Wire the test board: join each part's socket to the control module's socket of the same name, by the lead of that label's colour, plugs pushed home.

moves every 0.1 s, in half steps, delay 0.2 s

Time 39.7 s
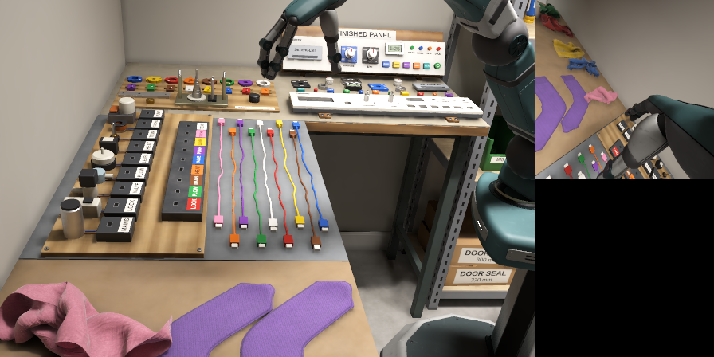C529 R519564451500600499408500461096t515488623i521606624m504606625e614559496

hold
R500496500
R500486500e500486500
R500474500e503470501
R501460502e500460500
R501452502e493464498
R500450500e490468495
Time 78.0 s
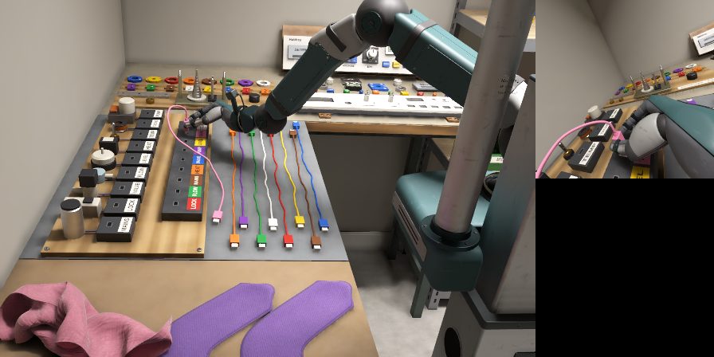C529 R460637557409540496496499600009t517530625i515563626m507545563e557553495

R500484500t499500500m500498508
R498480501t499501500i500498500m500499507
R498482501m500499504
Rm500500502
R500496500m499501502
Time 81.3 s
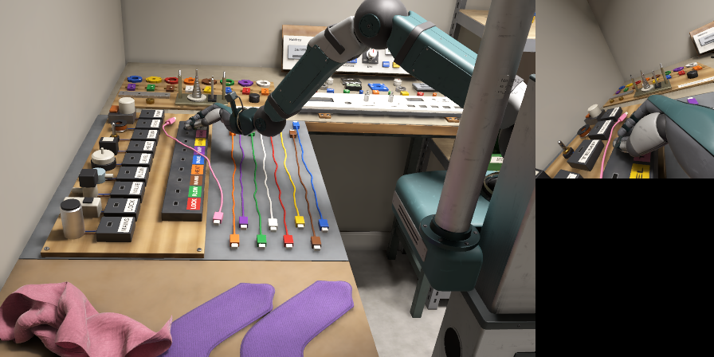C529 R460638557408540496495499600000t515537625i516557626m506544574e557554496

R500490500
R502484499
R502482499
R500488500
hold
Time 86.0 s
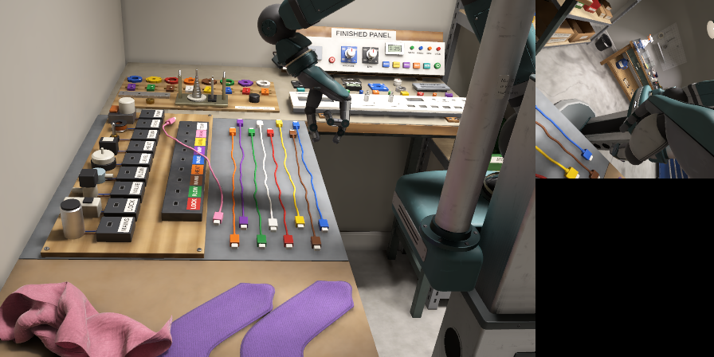C529 R537610489499593464600500498014t515527624i515567626m506544574e578516469

B491500500
B476500500
B460500500
B452500499
R500498496 B452500499
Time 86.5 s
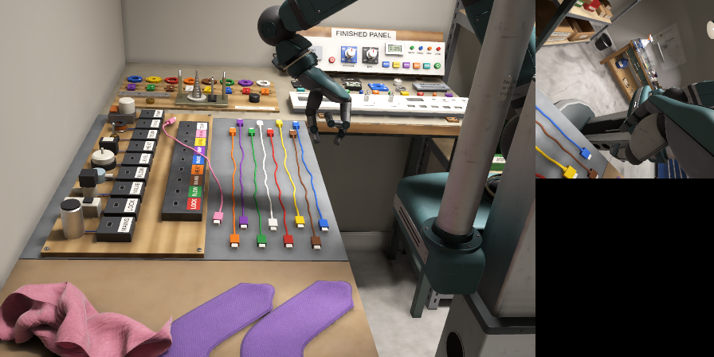C529 R537610485499593463600500498014t515527624i515567626m506544574e579516465

B460500499
B475500499
B491500502
B500500511
B502500525
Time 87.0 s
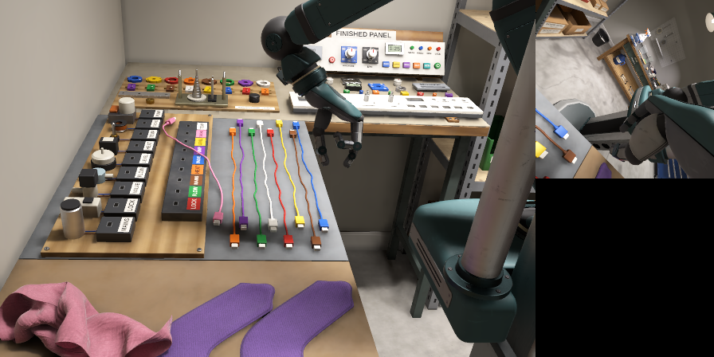C529 R539609462499593464600500498014t515527624i515567626m506544574e580516443

B501500540
B500500553
R499500498 B500500563
B500500569
B500500573
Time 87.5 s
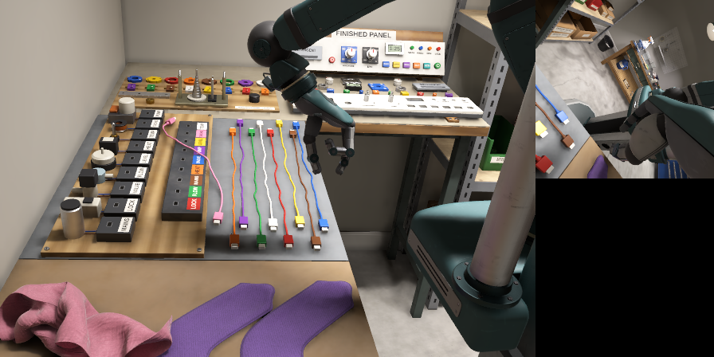C529 R534609453503593464600500508014t515527624i515567626m506544574e577516439

R499500498 B500500573
B500500571
B500500565
B500500556
B500500545
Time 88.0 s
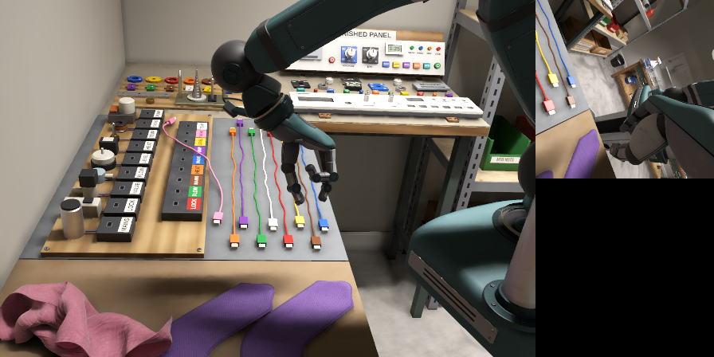C529 R525610428513593466594500535014t515527624i515567626m506544574e570516425

R501500504 B500500531
B500500516
hold
hold
hold
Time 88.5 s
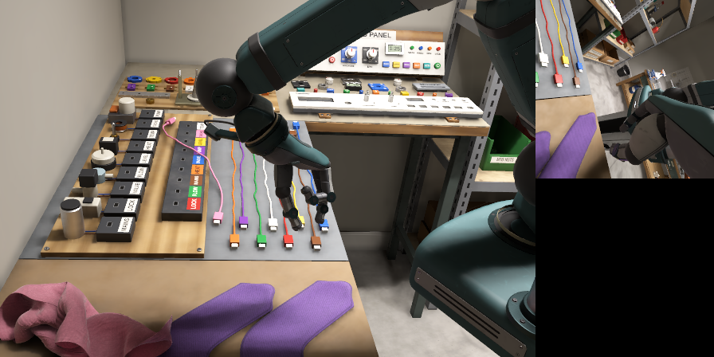C529 R523610414518593468588500548014t515527624i515567626m506544574e568516418

hold
R487510522500506500500
R470520547500514500500
R451534576500522500500
R440544592500526500500
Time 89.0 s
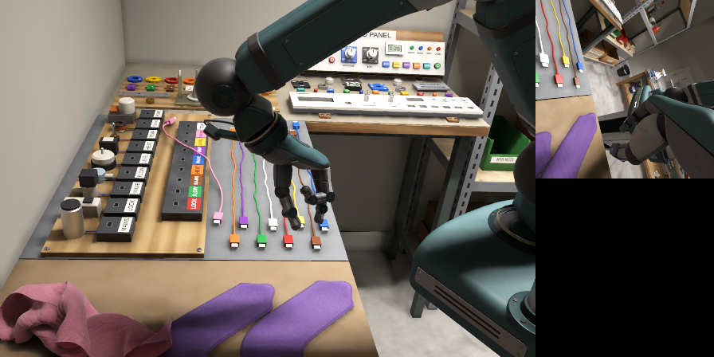C529 R522610415517593468589500546014t515527624i515567626m506544574e567517418

R435548601500526500500
R434548603501524502500
R431548602501524502500
R433546601501522502500
R431548602501520502500
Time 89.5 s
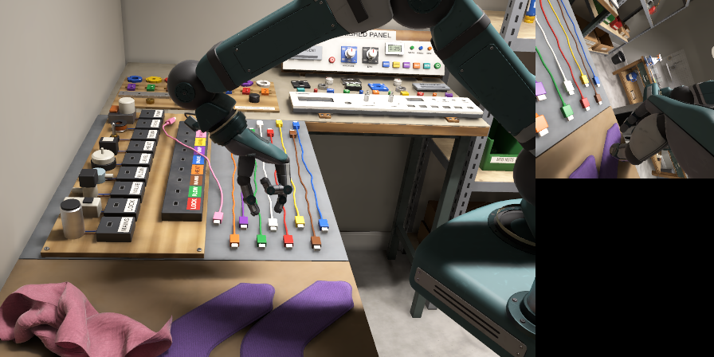C529 R506621440510593464597500526014t515527624i515567626m506544574e552531432

R433546597501518502500
R443540583501514502500
R456532565501510502500
R476518534
R491506510
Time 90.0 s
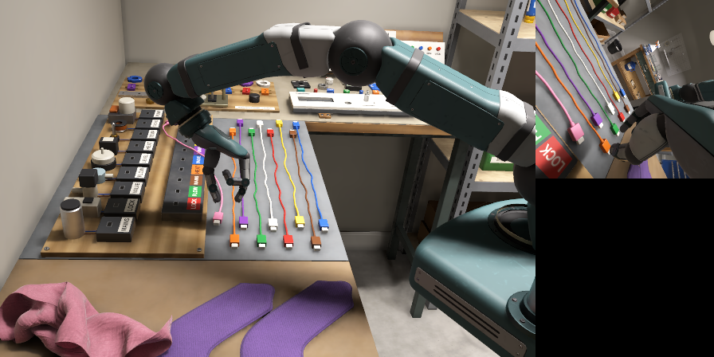C529 R487634468503593463600500508014t515527624i515567626m506544574e537565450

R497498499
hold
R500500500
hold
B500500497
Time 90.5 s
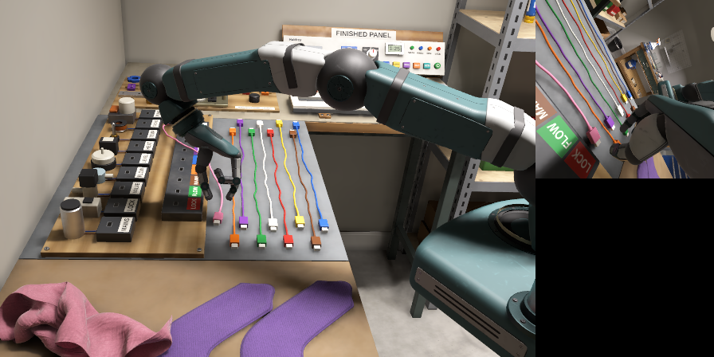C529 R485636471502593463600500507014t515527624i515567626m506544574e537567451

B500500487
B500500472
R501500504 B500500457
B500500445
R503500503500502500500 B500500436
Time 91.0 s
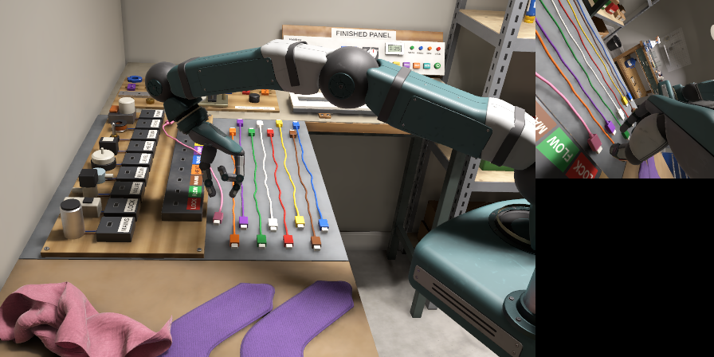C529 R488635475501593463600500503014t515527624i515567626m506544574e539567454

B500500430
B500500426
R501500502 B500500427
B500500431
B500500438
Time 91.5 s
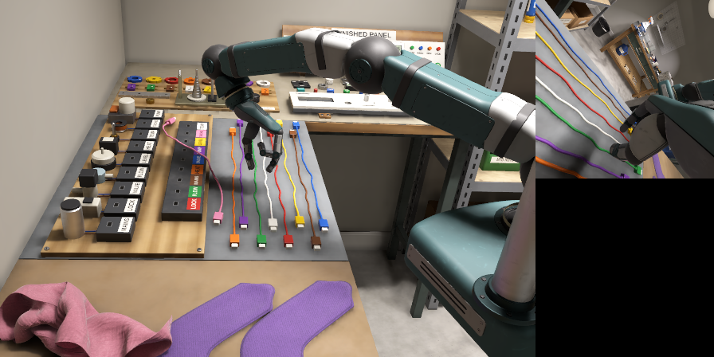C529 R511636509491593465597500476014t515527624i515567626m506544574e556567477

R499498498500500500500 B500500447
B500500459
B500500472
R497500497 B500500487
B506500498
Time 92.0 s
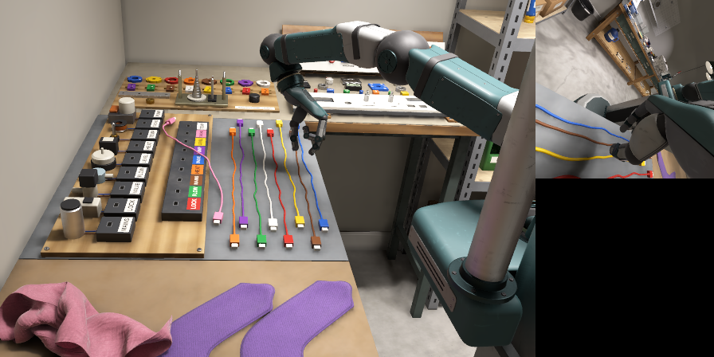C529 R532635528485593467591500458014t515527624i515567626m506544574e568567487

R497500497 B517500501
B523500501
B518500500
B507500504
R500496494 B500500514
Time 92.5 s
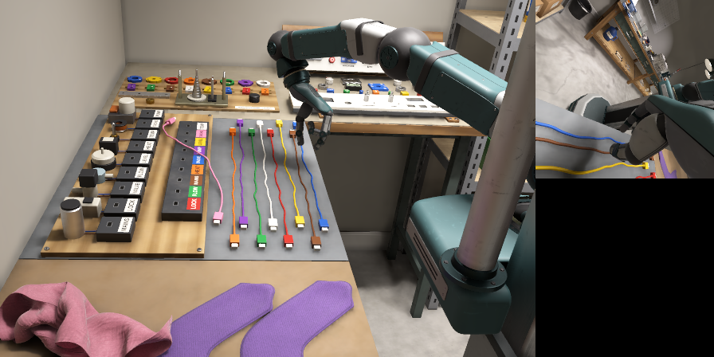C529 R534636536484593467590500456014t515527624i515567626m506544574e569567493

B499500528
R497502499 B500500542
R497500499500498500500 B500500555
R497498497 B500500564
B500500570
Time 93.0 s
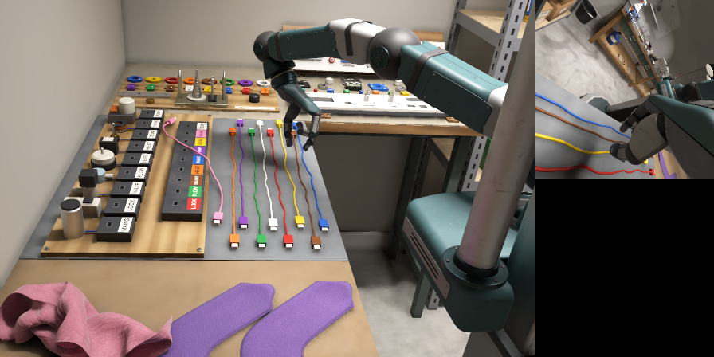C529 R525636531486593466593500463014t515527624i515567626m506544574e563567491

B500500573
R499500498 B500500573
B500500569
B500500563
B500500553
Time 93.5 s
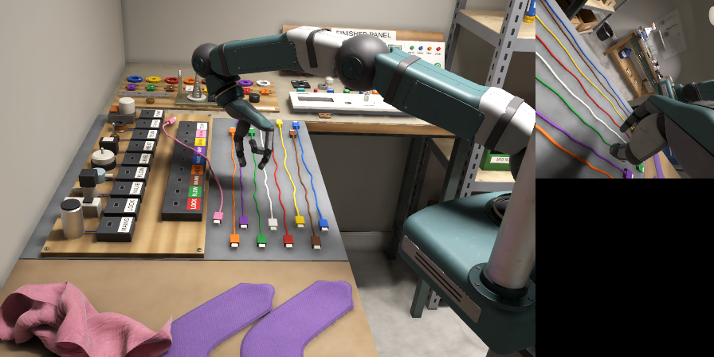C529 R496635498497593464600500491014t515527624i515567626m506544574e543568469

R503500503 B500500541
B500500527
R502500506 B500500513
R502500506
R501500504500500500500
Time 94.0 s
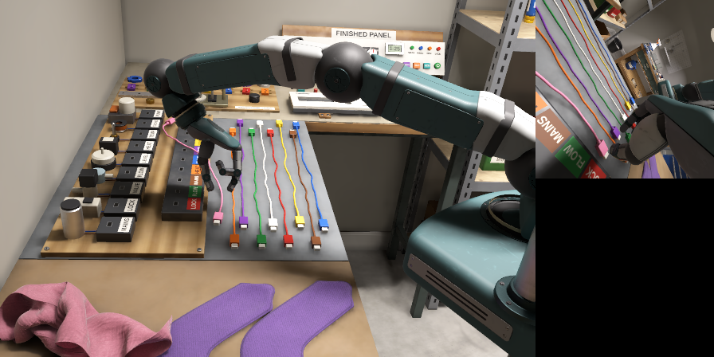C529 R485636478502593464600500507014t515527624i515567626m506544574e536567459

hold
hold
R499512496500498500500
R500524494498496501500
R498536490497496499500
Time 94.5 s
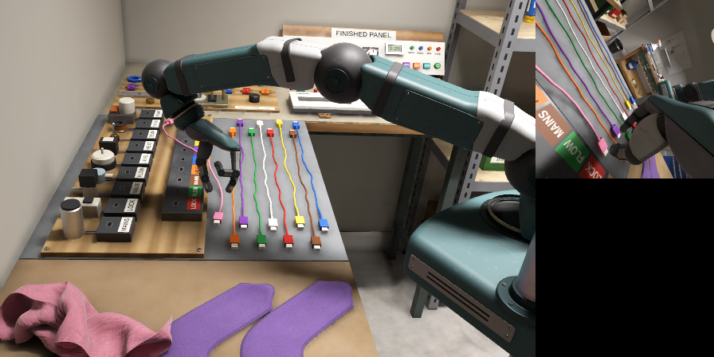C529 R485636478502593463600500507014t515527624i515567626m506544574e536567459

R498540490497496499500
R499536492
R500528496
R500522500
R498520501
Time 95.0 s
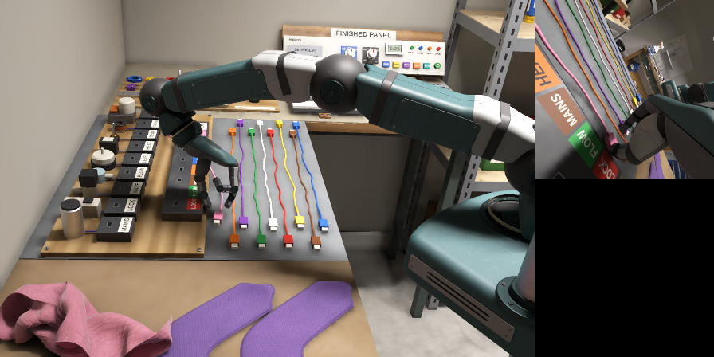C529 R484645475504592462599500510012t515528624i515567626m506544574e535573458

R498518501t502495501
R499520498499500498500t504494501
R498518494t506494502
R497518492t508494502
Rt510493502
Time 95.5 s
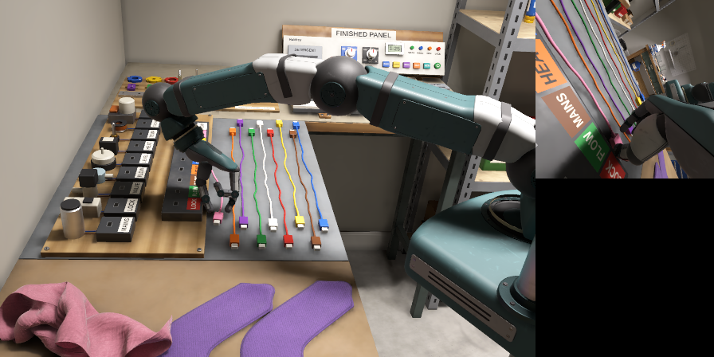C529 R485647476502592462599502510011t510529623i515567626m506544574e535573458

hold
R497516492t512492502
R497506491t513492501
R498490490t513491501
R498468490499498496500t512491501
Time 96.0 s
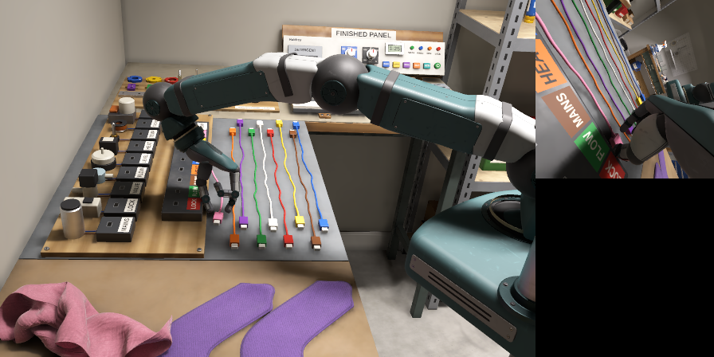C529 R485646476502592462599502510011t511529624i515567626m506544574e535572458

R498452490t507490501
R500464494t502492501
Rt496498501
R500498500t493504500
Rt493506499
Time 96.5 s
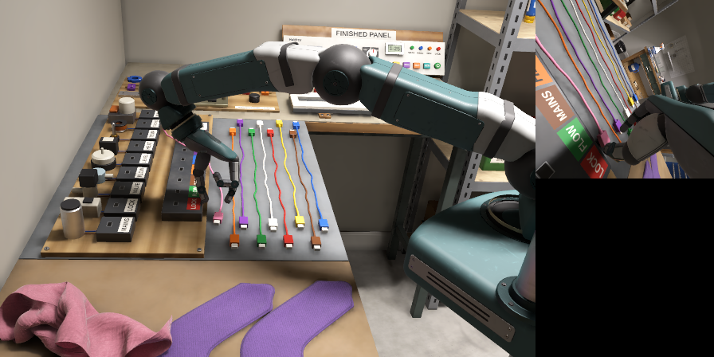C529 R484639474504592462599501512020t524521625i515567626m506544574e536567457

Rt495505499
hold
R501512502
R502532506500502500500
R502540506
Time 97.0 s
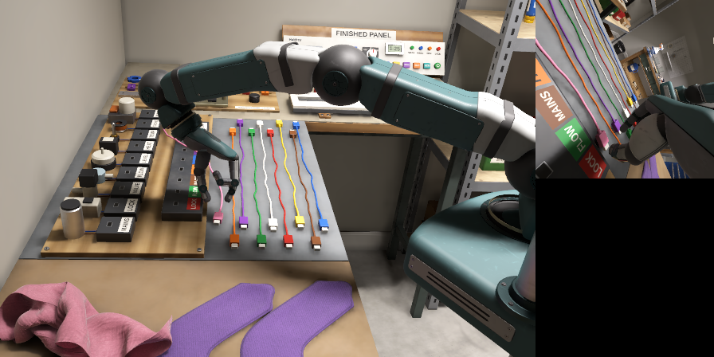C529 R484639474504592462599500512015t515526624i515567626m506544574e535568457

R503534503
R503526501
R500522500
R497522499t502497501
Rt504495501
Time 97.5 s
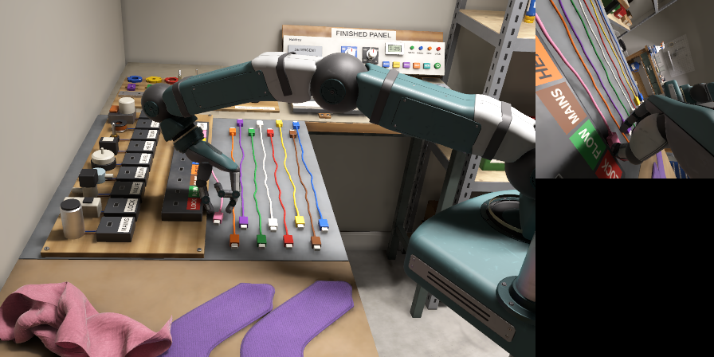C529 R485646475503592462599501511012t513529624i515567626m506544574e535571458

R496508495t504492502
R496508495501500497500t505490502
Rt506489502
Rt506488502
R497506497
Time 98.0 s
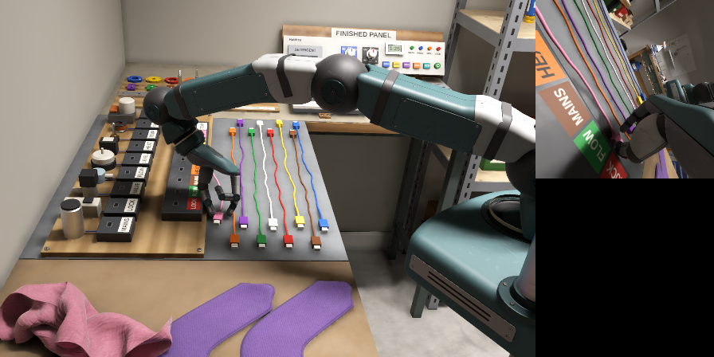C529 R485648475503592462599501510009t513532624i515567626m506544574e535572458

R499504498t507486502
R500502500
R498502501t507486501
hold
Rt506487501
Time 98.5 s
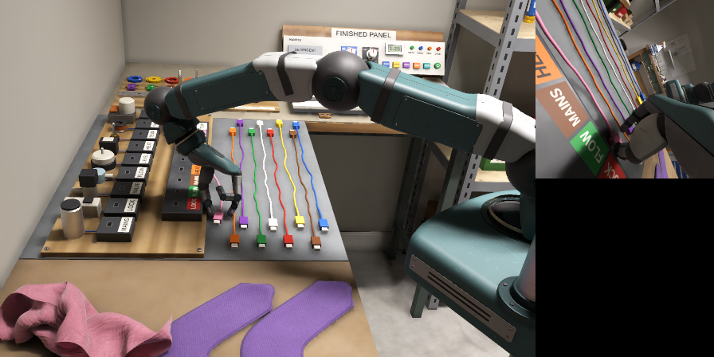C529 R486648475503592462599501510012t515528624i515567626m506544574e535571458

hold
Rt502497501i500494500
Rt500499501
Ri500494500
Ri501493500
Rt502497500i501494500
Rt502502500i500497499
